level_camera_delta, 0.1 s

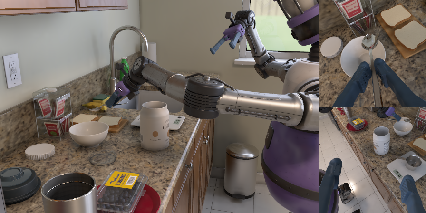R 264 181 1359, -57 54 -62, -55 30 78, 100. L -182 352 1138, -64 68 36, 49 -1 87, 7. Camera 1438, 0 31 95, 100 1 0

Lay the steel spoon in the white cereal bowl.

R500500500 L482505476498496497493
